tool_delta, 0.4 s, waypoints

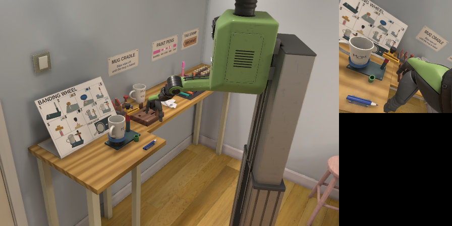R -39 751 1374, -5 100 -4, -69 0 72, 61, tips 15 -5 124, 15 99 126, 6 43 75, -10 40 66. Base. Camera 892, 2 47 88, 100 -5 0

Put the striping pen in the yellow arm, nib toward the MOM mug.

R514475565511491483470t500522500i500480500m500500500r500500500 B500500500
